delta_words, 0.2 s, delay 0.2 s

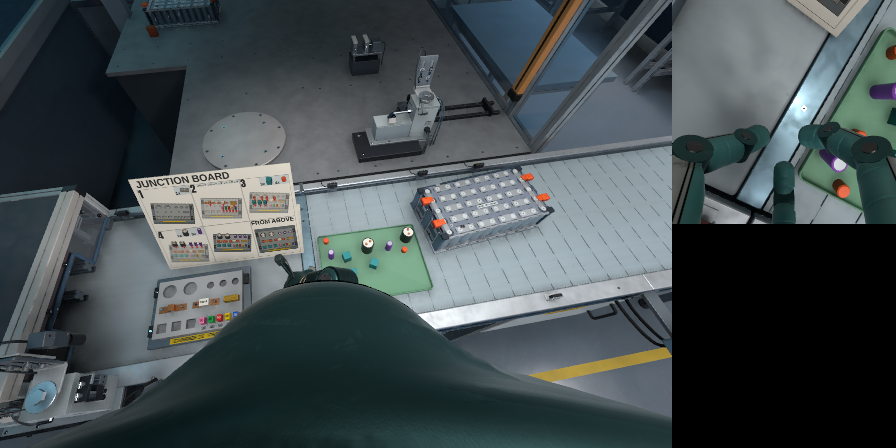R -86 762 231, -9 95 30, 98 3 19, 29, tips 0 -23 153, 20 11 153, -20 11 152. Base. Camera 843, 0 87 50, 100 0 0

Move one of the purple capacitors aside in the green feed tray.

R right 46 away 14 tipnear 14 cw 43 tipleft 4 close 1t500499500i500500500m501500500 B500500500
